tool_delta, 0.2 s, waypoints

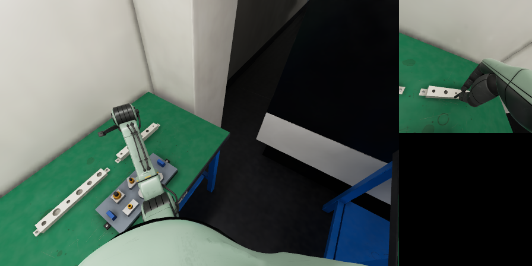R -336 683 552, 0 100 1, -49 -1 87, 0, tips 19 43 149, 22 66 151, 8 53 82, -13 49 73. Base. Camera 819, 0 77 63, 100 0 0

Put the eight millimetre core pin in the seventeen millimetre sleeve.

R531414485502500479500t501505499i501495498m500500501r500500500 B500500500
